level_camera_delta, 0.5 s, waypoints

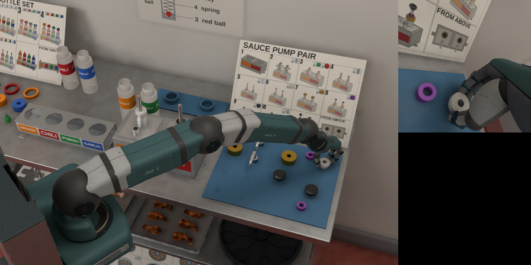R 365 1325 1163, 0 100 0, 89 0 46, 31, tips 15 21 124, 21 67 126, 4 67 125. Base. Camera 1350, -2 71 70, 100 3 0

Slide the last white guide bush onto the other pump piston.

R450438507500495500485t501507499i500494499m500498500 B500500500
